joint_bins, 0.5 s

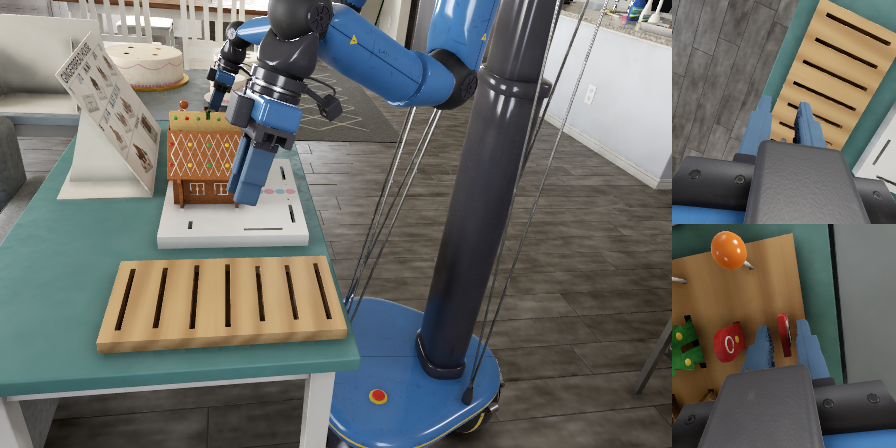R joints 30 20 54 13 -59 -41, 553 -438 64, 34 3 -94, 9 -100 0, 26. L joints 35 -1 117 0 -96 -18, 413 448 252, 28 19 -94, 31 -94 -10, 26. Torso joints 816. Base. Camera 378 1033 549, -13 -86 -50, -99 10 9

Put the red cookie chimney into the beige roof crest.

128 128 129 128 127 128 19 128 128 128 128 128 128 70 128 128 128 128
